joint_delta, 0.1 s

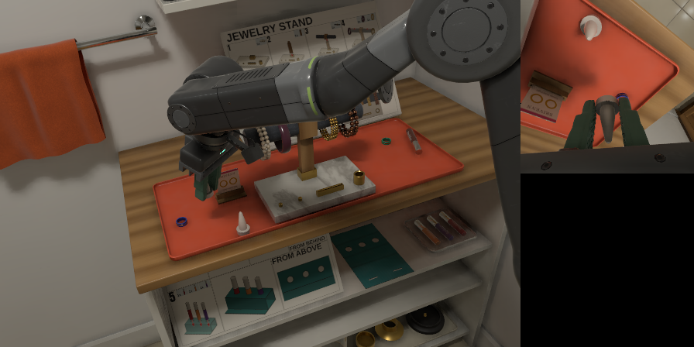R joints -73 36 68 -2 59 8, 315 567 98, 12 28 -95, -91 41 0, 24. Torso joints 253. Base. Camera -316 321 569, 81 18 -56, 15 -98 -11

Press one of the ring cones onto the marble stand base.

R502442573492493526491 B500500500
